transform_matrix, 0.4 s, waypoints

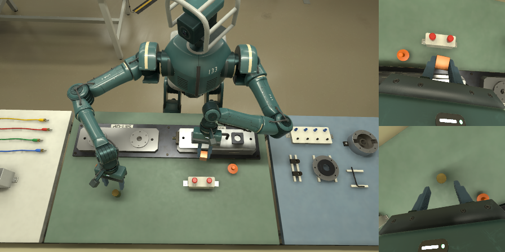R 558 -343 91, 34 -6 -94, -22 -97 -2, 58. L 440 30 155, 50 -7 -86, -13 -99 0, 30. Base. Camera 756 -56 1099, -43 2 -90, -1 100 3
right matrix: 0.914 -0.223 0.340 0.558 -0.214 -0.975 -0.062 -0.343 0.345 -0.016 -0.938 0.091; gripper: 0.058
left matrix: 0.855 -0.131 0.502 0.440 -0.113 -0.991 -0.067 0.030 0.506 0.000 -0.862 0.155; gripper: 0.030
base: 0.000 0.000 0.000

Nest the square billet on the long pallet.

right matrix: 0.914 -0.222 0.340 0.558 -0.214 -0.975 -0.062 -0.343 0.346 -0.016 -0.938 0.091
left matrix: 0.866 -0.007 0.501 0.345 -0.003 -1.000 -0.008 0.010 0.501 0.005 -0.866 0.156; gripper: 0.000
